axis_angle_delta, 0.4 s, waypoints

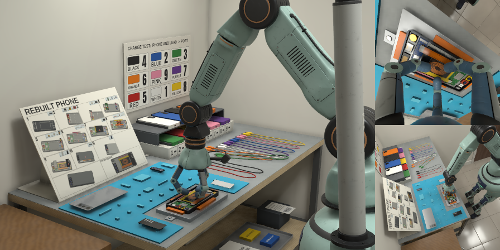R 417 16 24, 0 1 -100, -1 100 1, 29, tips 0 -23 132, 19 11 132, -19 11 132. Base. Camera -320 1192 614, 53 -81 -26, -84 -55 1

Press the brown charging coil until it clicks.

position: -0.1 0.1 -0.1; rotation: -0.26 -0.07 -0.96 1.8; gripper: 1.5; thumb: 0.0 0.7 0.1; index: -0.6 -0.4 0.0; middle: 0.7 -0.4 0.0
